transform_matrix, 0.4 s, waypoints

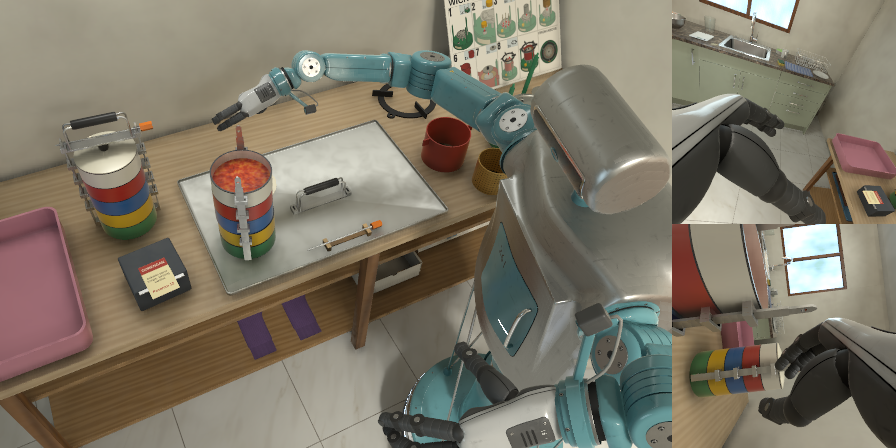R 653 -486 246, 71 -19 -68, 56 74 38, 38, tips 15 20 124, 21 73 125, 4 73 125. L 436 317 545, 44 -72 -54, -82 -57 10, 96, tips 15 12 123, 21 -106 124, 4 -106 125. Base. Camera 596 560 1137, -12 -62 -77, -99 15 4
right matrix: -0.430 0.556 0.711 0.653 0.644 0.741 -0.190 -0.486 -0.633 0.377 -0.677 0.246; gripper: 0.038; thumb: 0.015 0.020 0.124; index: 0.021 0.073 0.125; middle: 0.004 0.073 0.125
left matrix: 0.378 -0.817 0.436 0.436 -0.395 -0.568 -0.722 0.317 0.837 0.101 -0.537 0.545; gripper: 0.096; thumb: 0.015 0.012 0.123; index: 0.021 -0.106 0.124; middle: 0.004 -0.106 0.125
base: 0.000 0.000 0.000

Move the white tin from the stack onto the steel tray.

right matrix: -0.233 0.685 0.691 0.660 0.873 0.460 -0.162 -0.435 -0.429 0.565 -0.705 0.333; thumb: 0.016 0.020 0.124; middle: 0.004 0.073 0.124
left matrix: 0.378 -0.817 0.436 0.435 -0.395 -0.568 -0.722 0.317 0.837 0.101 -0.537 0.546
